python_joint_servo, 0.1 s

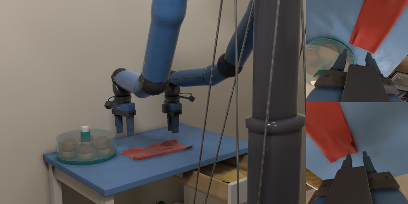R joints -10 25 56 0 -82 -67, 568 -134 880, -1 -1 -100, 97 -23 -1, 35. L joints -10 19 72 2 -91 -70, 548 123 918, 1 -4 -100, -99 -17 0, 57. Torso joints 836. Base. Camera -984 1012 1401, 81 -55 -20, -56 -83 -3
right.servo_j([-0.167, 0.439, 0.982, -0.004, -1.429, -1.168])
right.gripper.move(0.035)
left.servo_j([-0.180, 0.340, 1.255, 0.035, -1.580, -1.222])
left.gripper.move(0.057)
torso.move(0.836)
base.move(0.000, 0.000, 0.000)

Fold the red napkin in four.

right.servo_j([-0.168, 0.410, 1.028, -0.002, -1.448, -1.016])
left.servo_j([-0.162, 0.258, 1.435, 0.048, -1.668, -1.131])
left.gripper.move(0.062)
